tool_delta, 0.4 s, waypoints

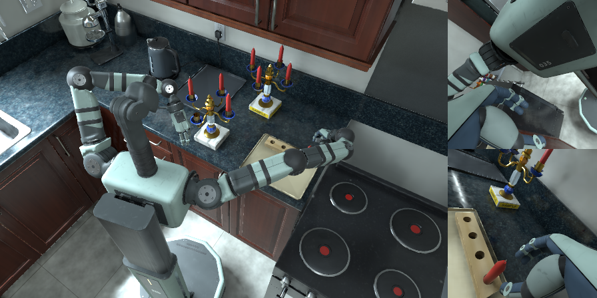R 391 1068 866, -26 97 1, 7 1 100, 40, tips 13 13 105, 20 65 105, 5 65 105, -8 34 55. L -180 938 800, 1 100 0, -47 0 88, 44, tips 13 -11 105, 20 -68 105, 5 -67 105, -8 -34 55. Base. Camera 1212, -1 78 62, 100 1 0

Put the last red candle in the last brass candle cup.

R503515563500500500501t500500500m500500500r500500500 L500500500500500500501t500500500i500500500m500499500r500500499 B500500500
